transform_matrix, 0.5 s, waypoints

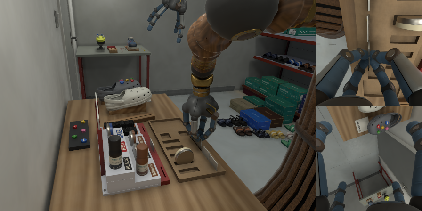R 592 -475 414, 37 -17 -91, 67 -63 39, 195, tips 0 -110 179, 109 0 179, 0 109 179, -109 0 179. L 463 8 66, -5 -2 -100, 49 87 -5, 2, tips 0 11 178, 11 -1 178, 1 -11 178, -11 1 177. Camera 646 774 531, -3 -91 -40, -100 2 3
right matrix: 0.644 0.670 0.369 0.592 0.755 -0.634 -0.166 -0.475 0.123 0.386 -0.914 0.414; gripper: 0.195; thumb: 0.000 -0.110 0.179; index: 0.109 0.000 0.179; middle: 0.000 0.109 0.179; ring: -0.109 0.000 0.179
left matrix: -0.870 0.491 -0.053 0.463 0.492 0.870 -0.023 0.008 0.035 -0.046 -0.998 0.066; gripper: 0.002; thumb: 0.000 0.011 0.178; index: 0.011 -0.001 0.178; middle: 0.001 -0.011 0.178; ring: -0.011 0.001 0.177

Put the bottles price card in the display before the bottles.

right matrix: 0.644 0.670 0.370 0.591 0.755 -0.634 -0.166 -0.475 0.123 0.386 -0.914 0.415
left matrix: -0.844 0.494 0.210 0.501 0.487 0.869 -0.084 0.050 -0.224 0.032 -0.974 0.129; gripper: 0.000; thumb: 0.000 -0.007 0.166; index: -0.016 0.001 0.159; middle: 0.000 0.017 0.159; ring: 0.014 0.000 0.160
